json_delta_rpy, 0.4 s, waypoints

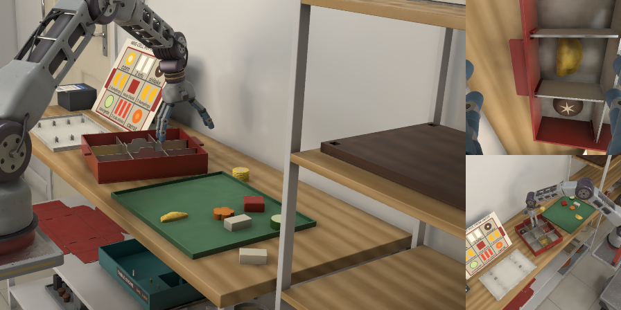R 947 308 97, 18 -5 -98, -95 24 -19, 126, tips 18 -74 146, 18 74 147, -18 74 147, -18 -74 147. Base. Camera -50 -1326 657, 55 77 -31, 82 -57 4

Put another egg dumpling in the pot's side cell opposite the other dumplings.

{"arm": {"position": {"x": 22.5, "y": -8.0, "z": -0.8}, "rotation": {"roll": -2.6, "pitch": -11.4, "yaw": -2.1}, "thumb": {"thumb_x": 0.0, "thumb_y": 0.5, "thumb_z": 0.0}, "index": {"index_x": 0.0, "index_y": -1.0, "index_z": 0.1}, "middle": {"middle_x": 0.0, "middle_y": 0.5, "middle_z": 0.1}, "ring": {"ring_x": 0.0, "ring_y": 0.2, "ring_z": 0.1}}, "base": {"forward": 0.0, "left": 0.2, "turn_left": 0.0}}
